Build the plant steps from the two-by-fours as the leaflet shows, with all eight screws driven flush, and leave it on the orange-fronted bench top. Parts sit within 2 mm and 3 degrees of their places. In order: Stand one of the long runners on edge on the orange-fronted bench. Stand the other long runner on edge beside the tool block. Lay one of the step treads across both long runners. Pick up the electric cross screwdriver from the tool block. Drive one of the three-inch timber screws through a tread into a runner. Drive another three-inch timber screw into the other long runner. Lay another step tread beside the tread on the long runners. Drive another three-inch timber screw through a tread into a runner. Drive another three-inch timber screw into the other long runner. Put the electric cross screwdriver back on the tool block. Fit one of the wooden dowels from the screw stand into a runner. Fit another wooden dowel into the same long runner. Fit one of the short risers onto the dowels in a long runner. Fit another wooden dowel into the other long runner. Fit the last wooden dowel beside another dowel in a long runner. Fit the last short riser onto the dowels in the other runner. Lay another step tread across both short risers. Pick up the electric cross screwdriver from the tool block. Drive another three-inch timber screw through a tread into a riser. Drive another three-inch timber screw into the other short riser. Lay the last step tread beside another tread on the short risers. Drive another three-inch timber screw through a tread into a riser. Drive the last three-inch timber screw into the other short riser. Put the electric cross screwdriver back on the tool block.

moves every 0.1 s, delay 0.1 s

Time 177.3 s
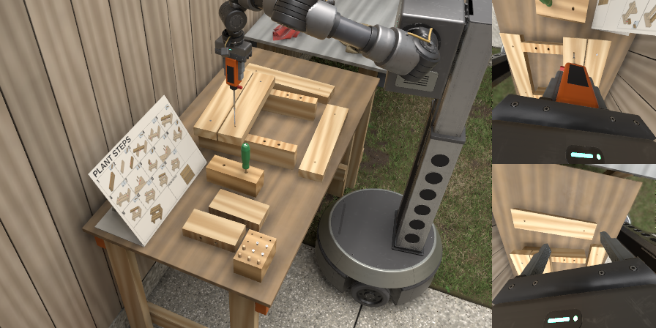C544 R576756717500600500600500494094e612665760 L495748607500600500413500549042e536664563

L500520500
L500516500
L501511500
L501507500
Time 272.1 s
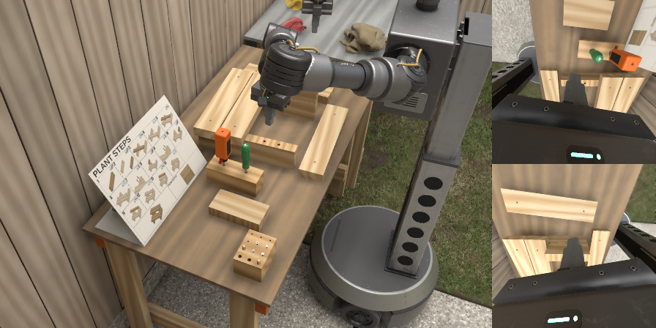C544 R569756693500600500600500492000e611667737 L524756555499600500414499552000e527667501

B500500551
B500500535
B500500517
L500500502
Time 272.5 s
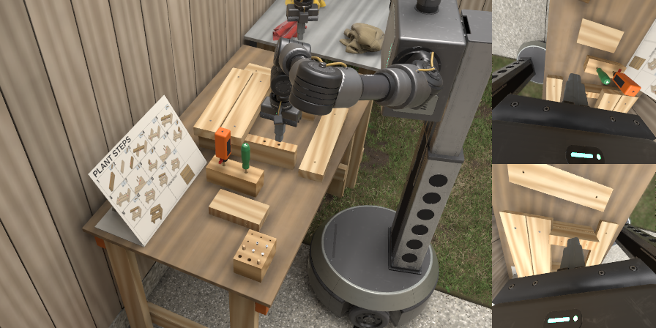C544 R556756681500600500600500505000e589667730 L530756539499600500408499540000e543667483

R501501502 L500500503
hold
R501500501
L500500499
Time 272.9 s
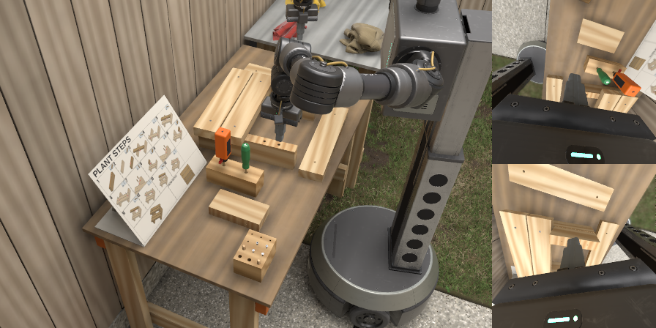C544 R556756682500600500600500505000e588667730 L530756540499600500408499540000e543667483

hold
hold
hold
L497508487500500500522
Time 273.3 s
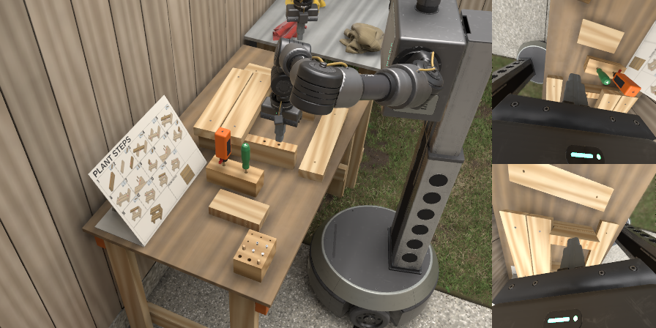C544 R557756682500600500600500505000e589667730 L530756539499600500408499540000e543667483

L494518471
L491528455
L489534446
L487537442e523529463
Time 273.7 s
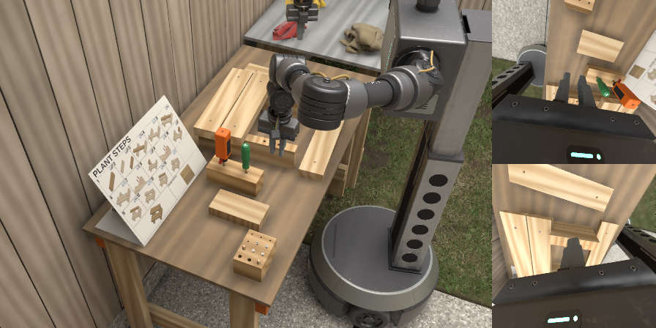C544 R557756682500600500600500505000e589667730 L527763528499600500408499540022e546673476

L487537441e524527467
L487537442e524525470
L488537441
L487538440499501500500
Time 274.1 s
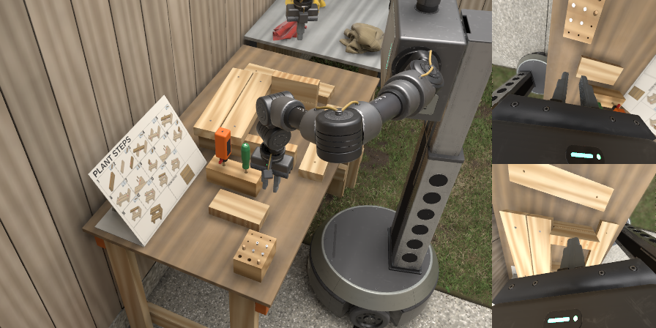C544 R557756682499600500600501505000e589667730 L522778505500600501408500540022e555684462

L487537440e519527481
L487536443
L488535447e512525489
L489533454e506521495
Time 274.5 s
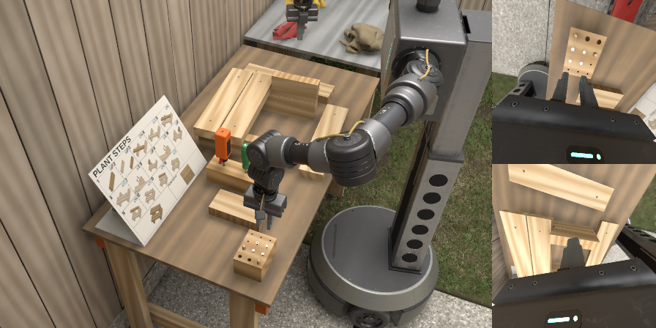C544 R556756682500600500600500505000e589667730 L517792483500600500409500541022e562694455

L491531463
L494529477
L497526489
L498516497
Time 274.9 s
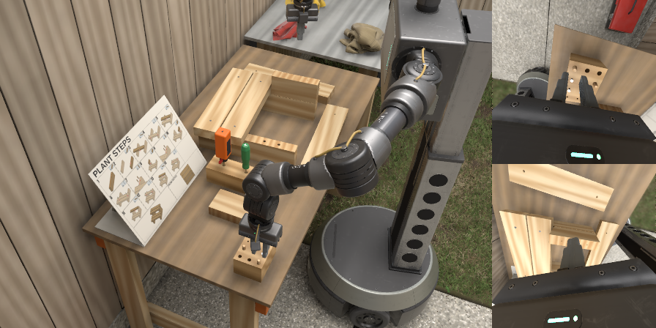C544 R557756682499600500600501505000e589667730 L514805470500600500409500541022e563701454

L499507500
hold
hold
hold
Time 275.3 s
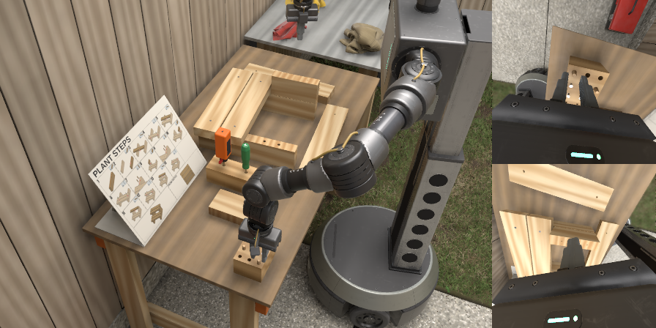C544 R557756682500600500600500505000e589667730 L514807470500600500409500541022e562703455

L500506500
L500513500
L500516501
L499513501
L500507500
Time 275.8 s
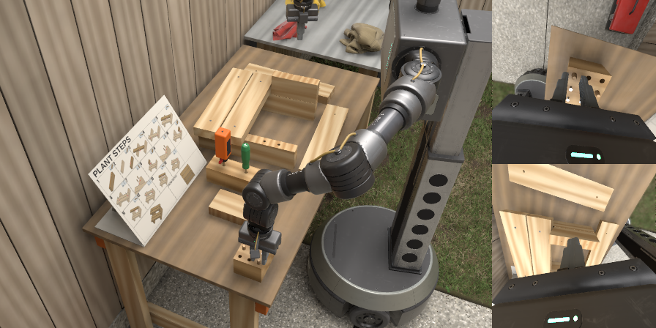C544 R557756682500600500600500505000e589667730 L514811470500600500409500541022e561705455

hold
L500500500
hold
L500500500500500500478
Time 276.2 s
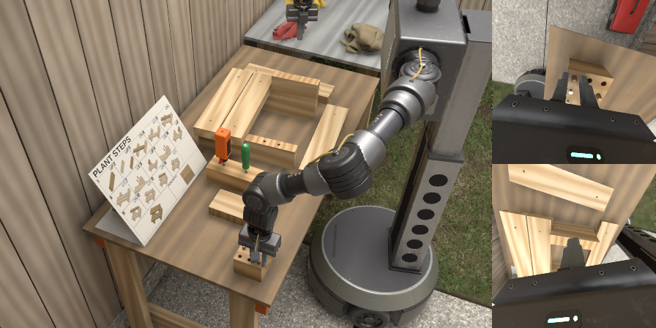C544 R557756682499600500600500505000e589667730 L514813470500600500409500541022e561706456

hold
hold
hold
hold
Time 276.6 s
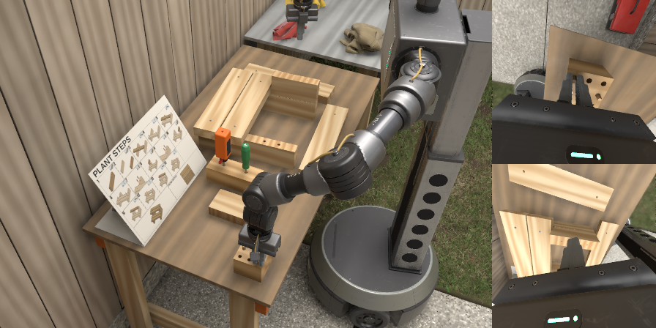C544 R557756682500600500600500505000e589667730 L514813470500600500409500541008e560706456

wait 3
L500488500
L500476501
L501462502
L504456507
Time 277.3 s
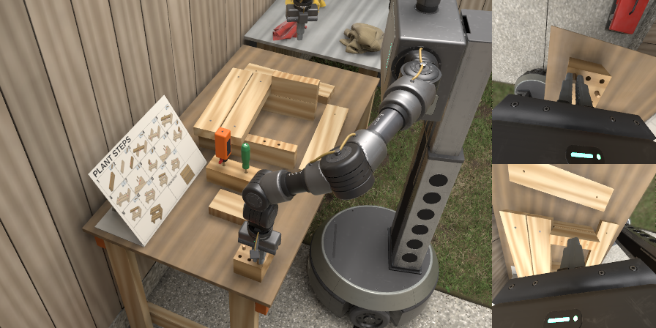C544 R556756682500600500600500505000e589667730 L514809470500600500409500541008e562704455

L513459525e511481493
L523468544
L532482559
L535492564
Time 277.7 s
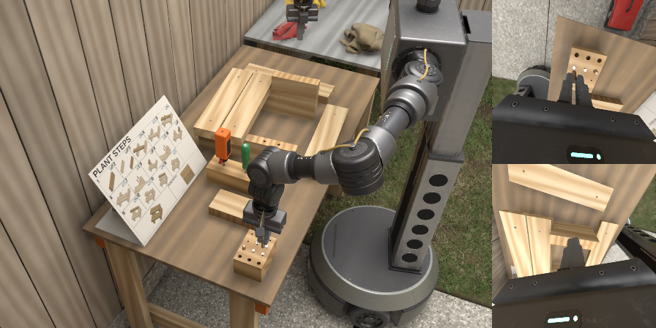C544 R557756682500600500600500505000e589667730 L518794478499600500409499541008e566698452

L536499567
L536502567e471498522
L535502568
L534502569
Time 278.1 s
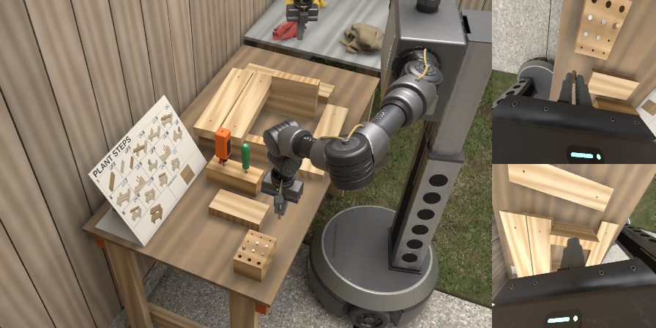C544 R557756682500600500600500505000e589667730 L532792502499600499409500541008e560697456

L528502571
L519502573501500499500e447501563
L506502574e449501573
L495501574e456500576
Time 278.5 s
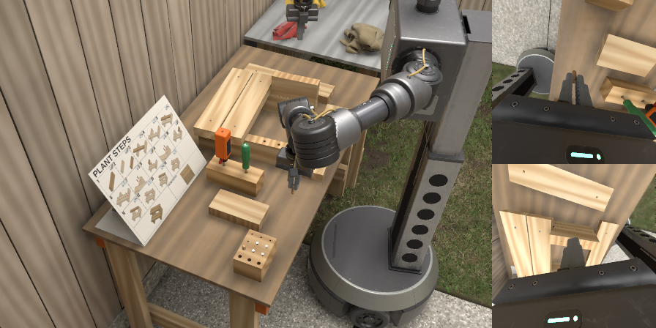C544 R557756682499600500600500505000e589667730 L542793529499600499409500541008e542697475

L484501573e465500575
L477501571e474501571
L473501569e481501567
L473501568e486502563
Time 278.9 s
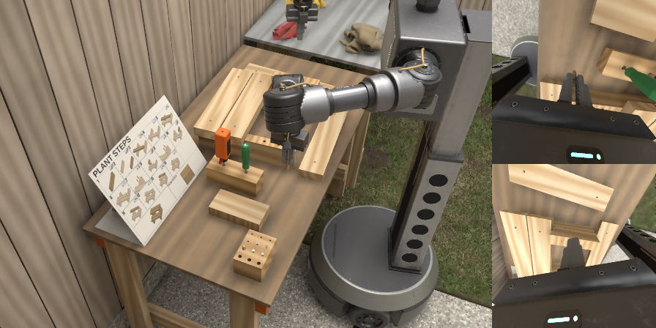C544 R556756682499600500600501505000e589667730 L538793557500600499409500540008e527697504

L473500567e491500563
L474502564
L477503557
L480506548
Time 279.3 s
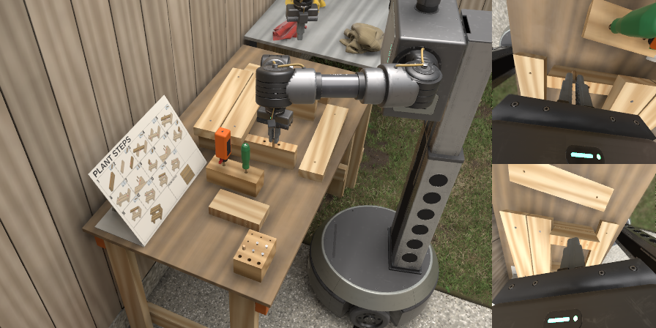C544 R556756682499600500600501505000e589667730 L528794583501600499409501540008e524698529

L486513533
L492518518
L497515506
hold
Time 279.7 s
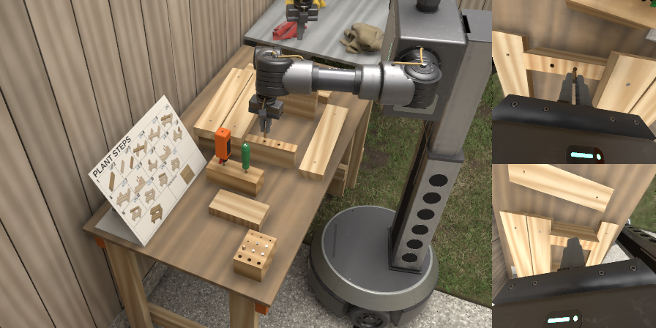C544 R557756682500600500600500505000e589667730 L522798598500600499409501541008e524702544

hold
hold
hold
L500505500
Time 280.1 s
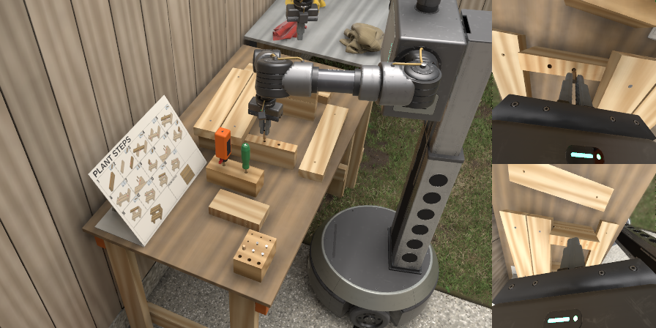C544 R557756682500600500600500505000e589667730 L522800598500600500409500541008e524703544

L500511500
L500514500
L500513500
hold
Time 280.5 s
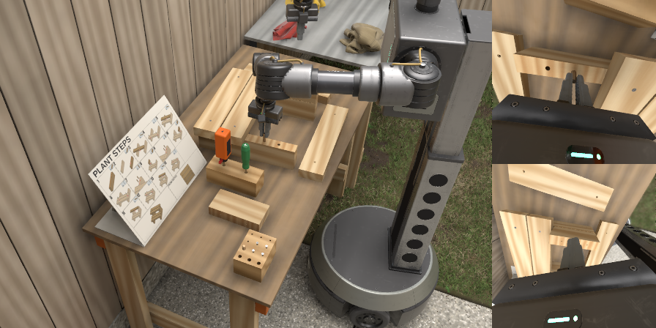C544 R557756682500600500600500505000e589667730 L522804598500600500409500541008e525706545

L500506500
hold
hold
L499500500500500500500
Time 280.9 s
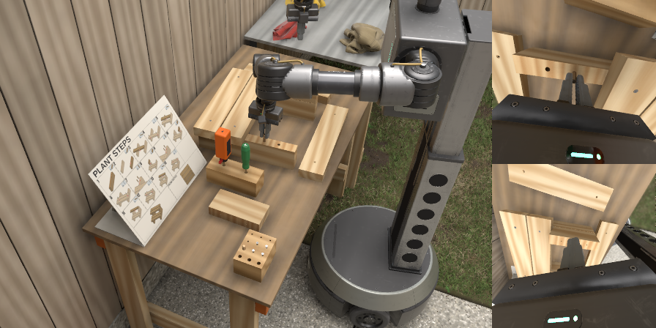C544 R557756682499600500600501505000e589667730 L522804598500600500409500541008e525707545

hold
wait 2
L500500500
hold
hold
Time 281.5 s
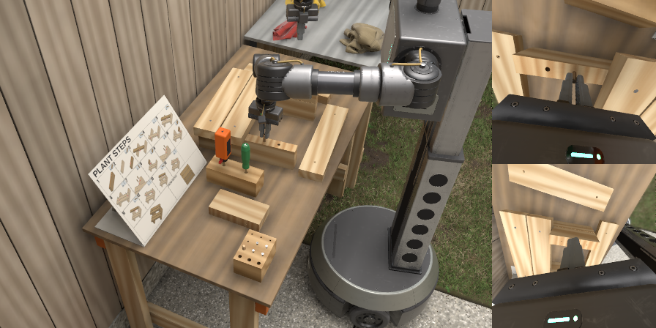C544 R557756682499600500600500505000e589667730 L522804598499600500409500541008e525706545

hold
L500500500500500500511
hold
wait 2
L500497500
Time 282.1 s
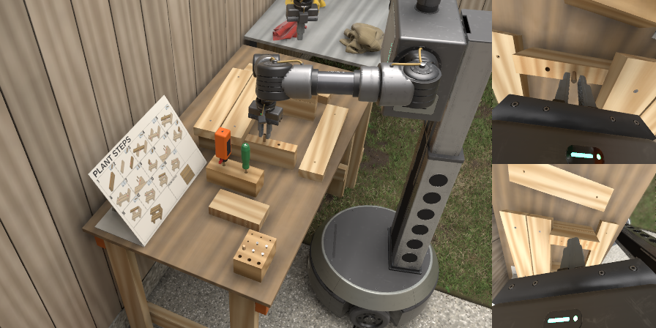C544 R557756682500600500600500505000e589667730 L522804598500600500409500541019e525706545

L500487500
L500478500
L501482500
hold
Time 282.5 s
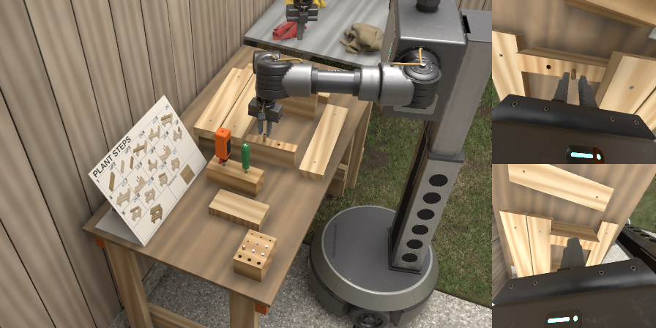C544 R556756682500600500600500505000e589667730 L522800598500600500409500541019e524704544

hold
L500500500500500500481
hold
hold
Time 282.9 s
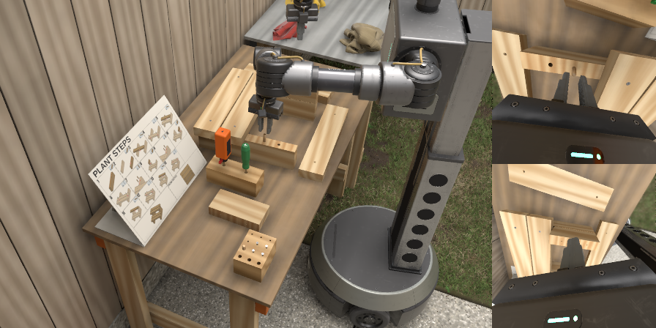C544 R556756682500600500600500505000e589667730 L522798598500600500409500541019e524702544

hold
hold
L500504500
L500510500
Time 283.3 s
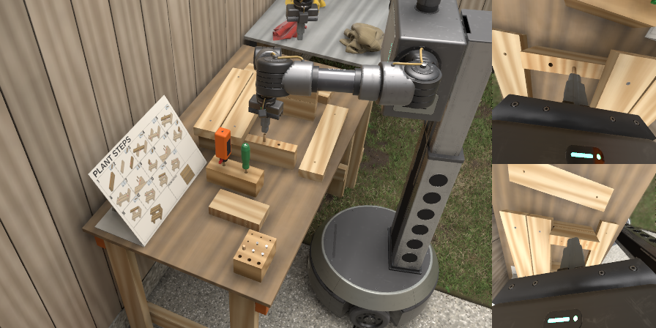C544 R557756682500600500600500505000e589667730 L522798598499600500409500541000e524702544

L500516500
L500517499
L500516499
L500519499
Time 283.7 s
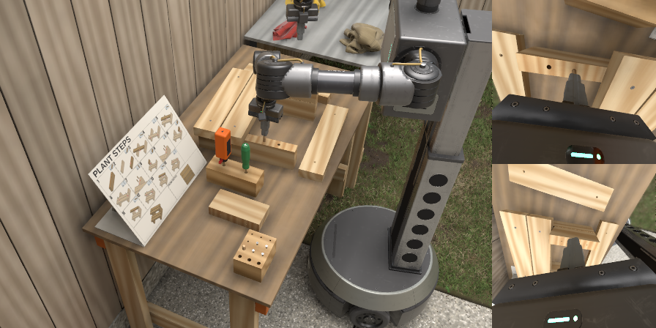C544 R557756682499600500600501505000e589667730 L522802598499600500409500541000e525705544

L500519499500500499500
L500517499
hold
hold
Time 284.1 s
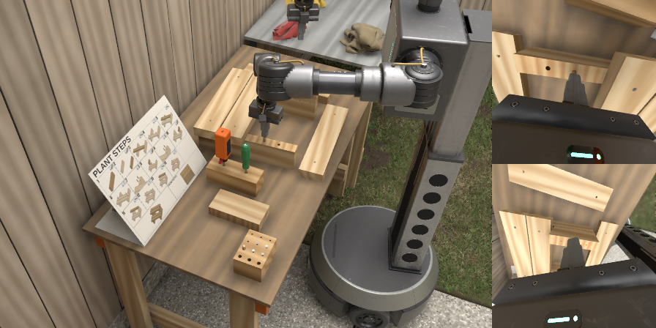C544 R557756682499600500600501505000e589667730 L522803598499600500409499541000e525707544

L500521499
L500525499
L500525499
hold
hold
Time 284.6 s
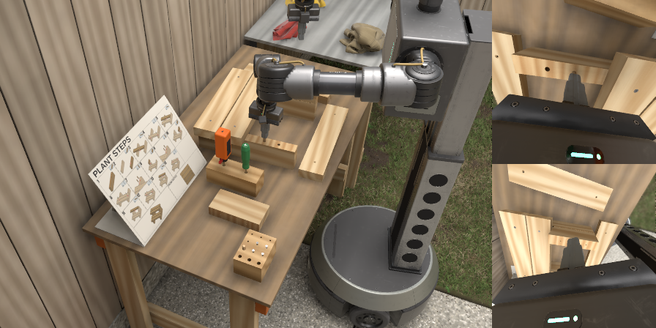C544 R558755682499600500600501505000e589667730 L522804598499600500409499541000e525708545

hold
L500504499
L500487496
L502476478e496479476
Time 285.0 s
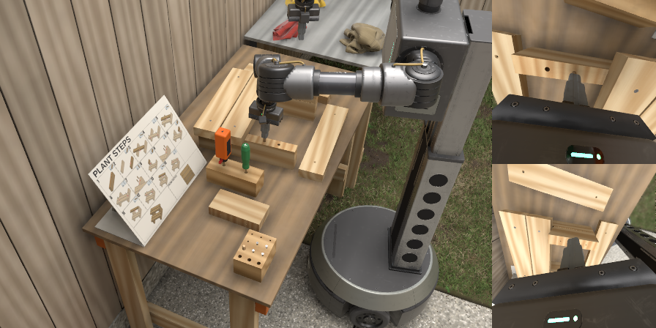C544 R557756682499600500600501505000e589667730 L522805598499600500409499541000e525708545

Re500499500 L504471458500500500522e496474456
L508482439e498483441
L509493429e502491432
L507502426e507496429
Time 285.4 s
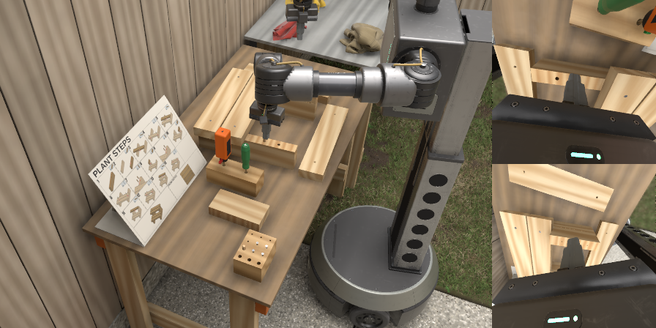C544 R557756682499600500600501505000e589667730 L523796585499600500409500541004e523700530

L506504427
L505505427
L503503427
L498503426
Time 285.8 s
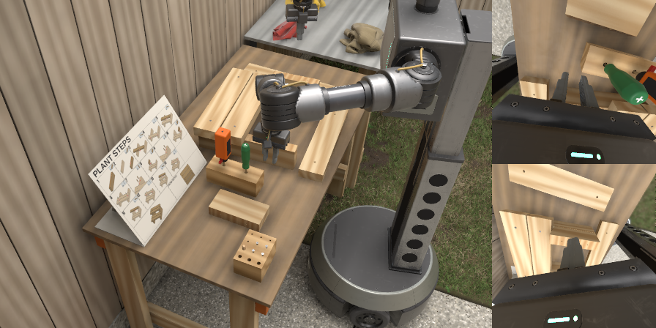C544 R556756682500600500600500505000e589667730 L525797556500600500409500541022e528700503

L491503427e532498438
Re500501500 L483504428e533496446
L478503430e532497453
L475503432e529499462
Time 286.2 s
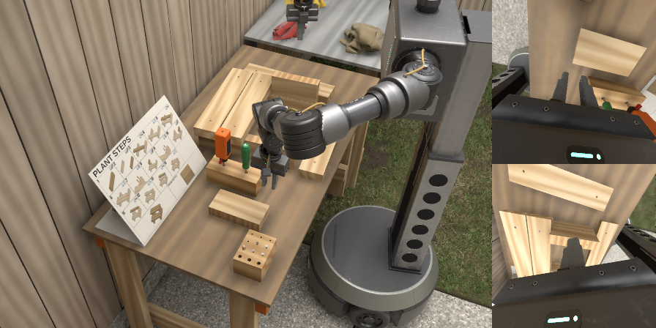C544 R557756682500600500600500505000e589667730 L522798528500600500409500541022e539699478

L473503433e524499472
L472504435e519499478
L473504437e514499485
L476507444
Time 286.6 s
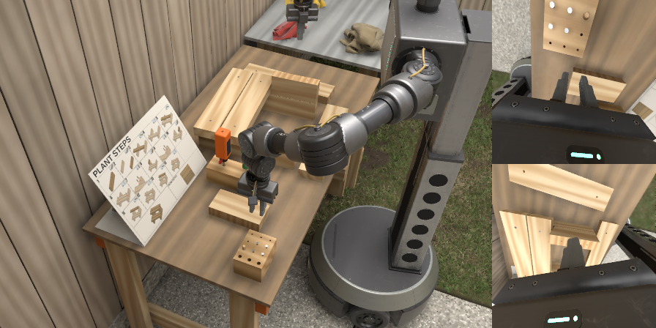C544 R557756682499600500600501505000e589667730 L512799502500600500409500541022e549698466

L480509453
L487516470
L493520485
L498516495
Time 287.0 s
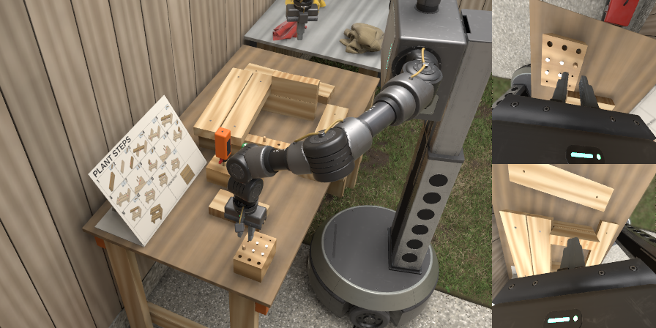C544 R556756682499600500600501505000e589667730 L504803484500600500409500541022e551700464

hold
hold
hold
hold
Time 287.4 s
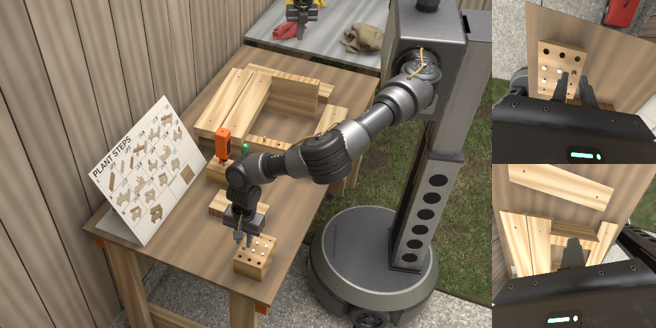C544 R556756682500600500600500505000e589667730 L503807482500600500409500541022e551703465

L500507501
L500514501
L500517501
L500513500
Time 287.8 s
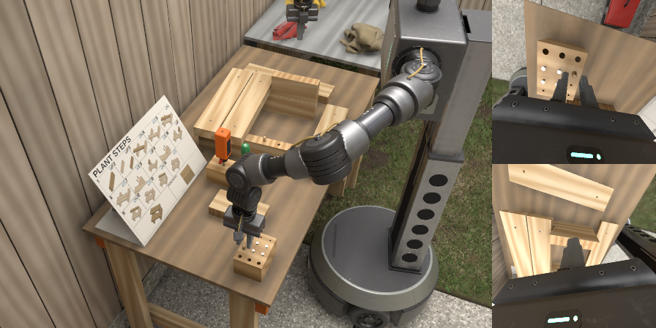C544 R557756682500600500600500505000e589667730 L503810483500600500409500541022e550704465

L500507500
L500503500
hold
hold
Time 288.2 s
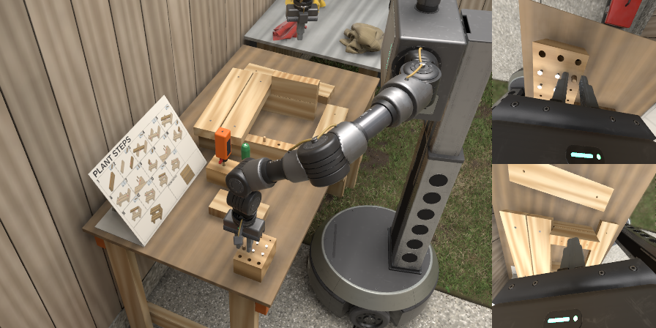C544 R557756682500600500600500505000e589667730 L503813483500600500409500541022e549706466

L500500500500500500478
hold
hold
hold
hold
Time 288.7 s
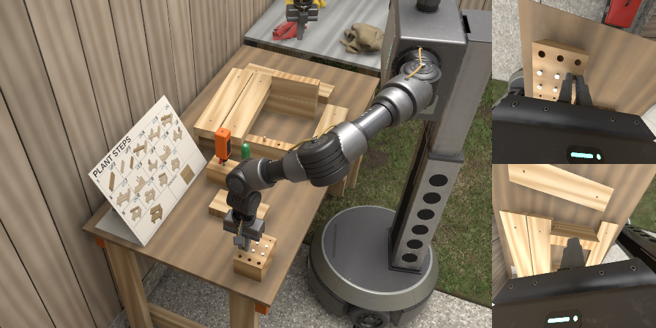C544 R557756682500600500600500505000e589667730 L503813483500600500409500541009e549706466

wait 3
L500488500
L500476501
L500463501
L503456503
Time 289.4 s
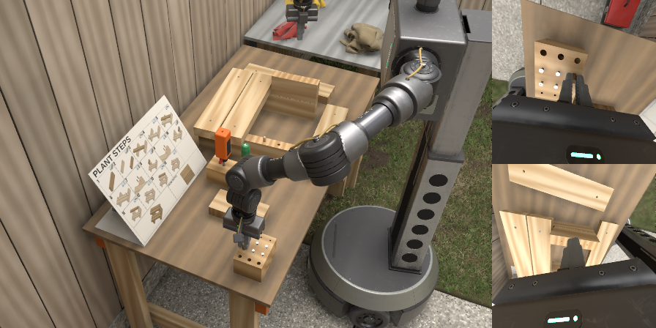C544 R556756682500600500600500505000e589667730 L503809483500600500409500541008e550704465

L510451515e510473491
L518452531e508474494
L527466547e503482498
L533483557e495491505
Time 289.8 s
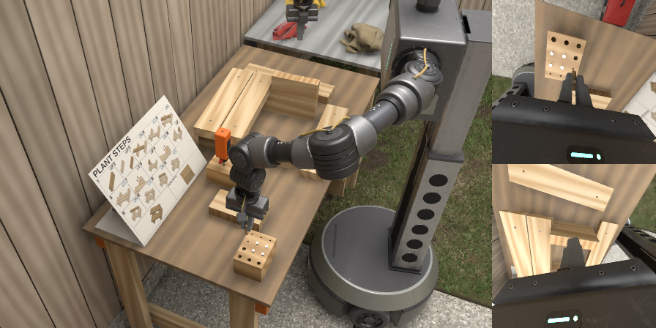C544 R557756682500600500600500505000e589667730 L506792488499600500409499541008e554695461

L536497563e487497512
L536504564e479501521
L535506565e473501528
L534506567
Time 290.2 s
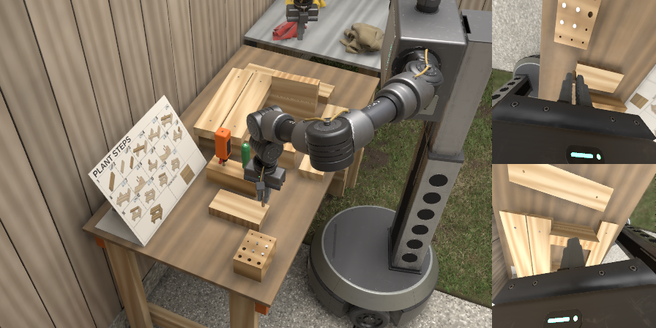C544 R557756682500600500600500505000e589667730 L519788510499600499409500541008e550693465

L530506569
L524506571
L516505573e462503566
L510506573e466502571
